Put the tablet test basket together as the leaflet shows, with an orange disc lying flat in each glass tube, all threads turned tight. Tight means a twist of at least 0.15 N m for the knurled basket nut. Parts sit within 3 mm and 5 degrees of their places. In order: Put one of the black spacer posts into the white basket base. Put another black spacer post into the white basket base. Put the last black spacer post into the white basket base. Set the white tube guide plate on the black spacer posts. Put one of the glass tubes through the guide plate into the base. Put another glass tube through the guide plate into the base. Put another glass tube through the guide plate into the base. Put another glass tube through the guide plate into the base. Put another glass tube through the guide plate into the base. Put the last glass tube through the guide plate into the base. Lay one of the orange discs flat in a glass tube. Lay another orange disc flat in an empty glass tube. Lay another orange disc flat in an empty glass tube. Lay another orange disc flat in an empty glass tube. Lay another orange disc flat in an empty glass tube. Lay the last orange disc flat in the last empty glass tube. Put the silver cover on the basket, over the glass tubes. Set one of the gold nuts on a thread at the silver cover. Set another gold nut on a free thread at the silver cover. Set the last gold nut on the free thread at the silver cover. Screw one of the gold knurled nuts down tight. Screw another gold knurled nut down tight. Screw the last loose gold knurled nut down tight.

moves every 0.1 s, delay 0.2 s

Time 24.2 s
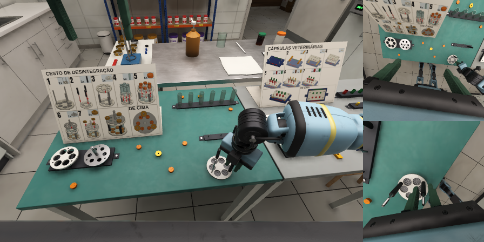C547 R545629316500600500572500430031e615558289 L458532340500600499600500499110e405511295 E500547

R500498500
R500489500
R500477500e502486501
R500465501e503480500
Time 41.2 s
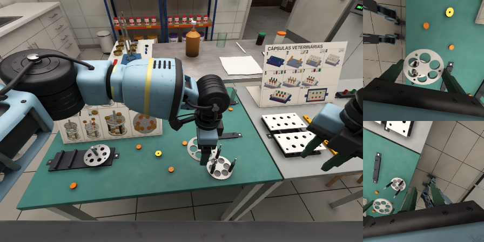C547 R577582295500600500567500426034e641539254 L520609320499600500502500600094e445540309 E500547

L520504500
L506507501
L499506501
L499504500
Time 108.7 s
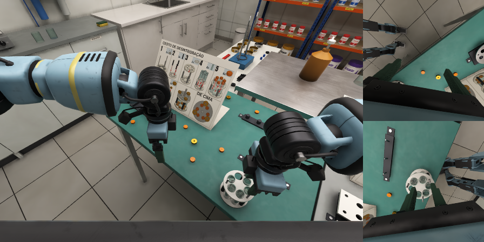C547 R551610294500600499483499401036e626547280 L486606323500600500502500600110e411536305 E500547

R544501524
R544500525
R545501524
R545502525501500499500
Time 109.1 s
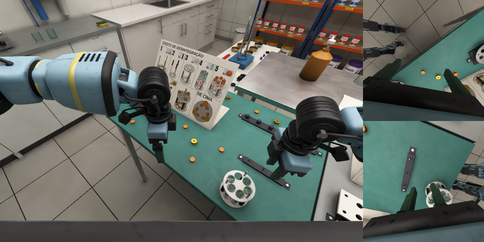C547 R570610304500600499483499401036e636546266 L486606323500600500502500600110e411536305 E500547

R545501525
R544500524
R545501525
R545501525
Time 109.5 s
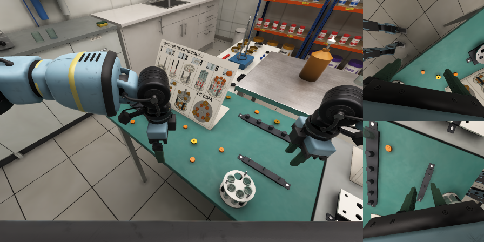C547 R590610315500600499483499401036e640546258 L486606323500600500502500600110e411536305 E500547

R544501524e500497500
R544501524
R544500525
R545501525
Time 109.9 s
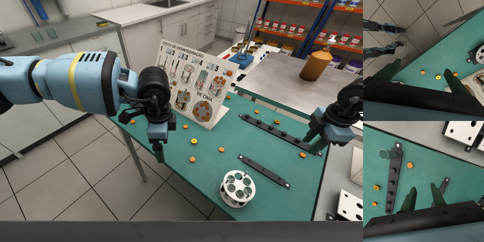C547 R610611325500600499483499401036e640546256 L486606323500600500502500600110e411536305 E500547

R541502523
R534503518
R522504512
R509507506
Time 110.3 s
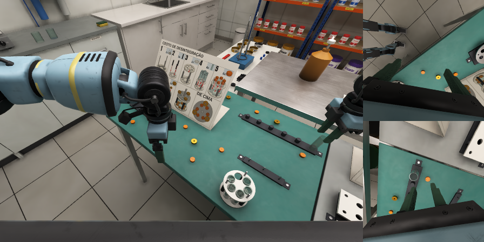C547 R629611336499600499483499401036e638546261 L486606323500600500502500600110e411536305 E500547

R501507502
R500506500
hold
hold
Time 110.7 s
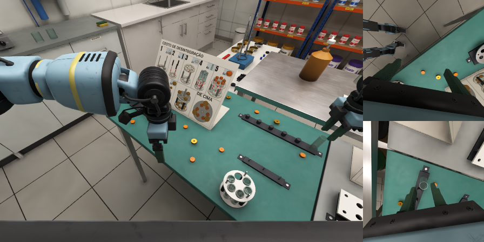C547 R635614339500600500483499401036e637547263 L486606323500600500502500600110e411536305 E500547

hold
hold
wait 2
R499508500
R499514500
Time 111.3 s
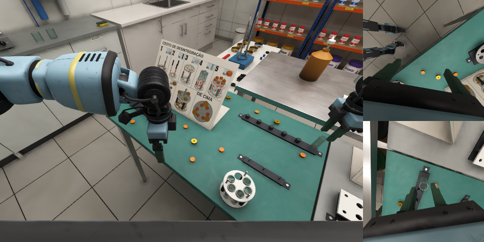C547 R635614339500600500483500401036e637548263 L486606323500600500502500600110e411536305 E500547

R500513500
R500506500
R500503500
R500501500
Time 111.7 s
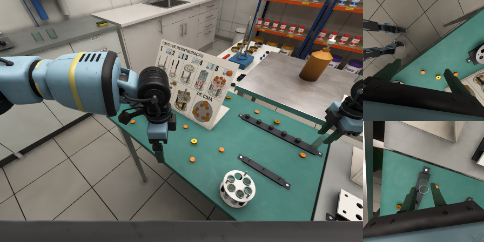C547 R635619339500600500483500401036e637549264 L486606323500600500502500600110e411536305 E500547

hold
hold
R500500500500500500464
hold
hold
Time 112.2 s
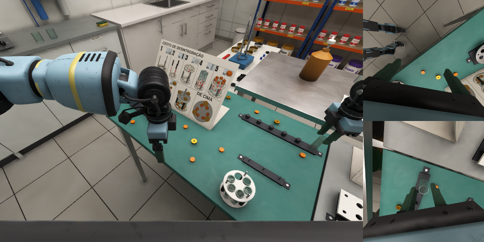C547 R635619339500600500483500401036e637549264 L486606323500600500502500600110e411536305 E500547

hold
R500497500
R500491500
R500484500
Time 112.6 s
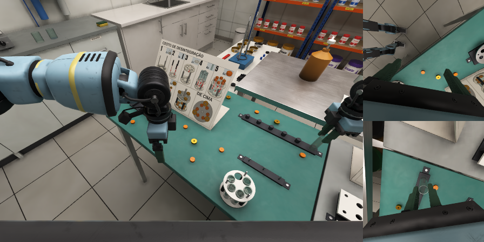C547 R635619339500600500483500401023e637549264 L486606323500600500502500600110e411536305 E500547

R500479500
R493477498
R482478493e504489492
R469481487
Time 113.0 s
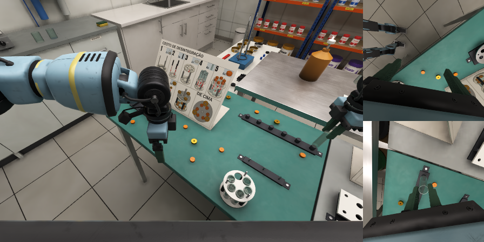C547 R634612339500600500483500401023e637547263 L486606323500600500502500600110e411536305 E500547

R458486483
R452490481
R450492480
R451492480500499501500
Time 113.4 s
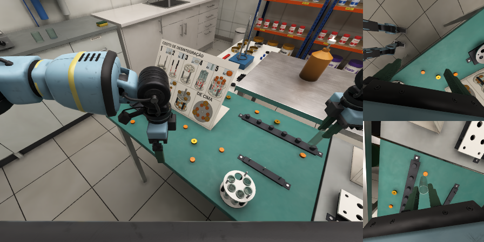C547 R620604333500600500483500401023e639544259 L486605323500600500502500600110e411536305 E500547

R451491480
R450491480
R450491480e494494512
R451491480e492493515
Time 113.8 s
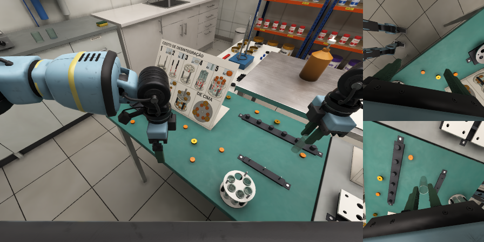C547 R598600324500600501484501401023e639543259 L486605323500600500502500600110e411536305 E500547

R451491480e489494519
R451492480e487495522
R451492481e485494525
R451491481500499501500
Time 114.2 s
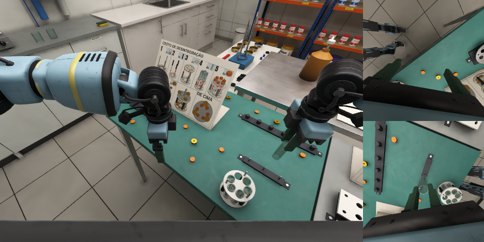C547 R576597316500600500484500401023e636541265 L486606323500600500502500600110e411536305 E500547

R451491480
R455492481
R463496485
R475500490
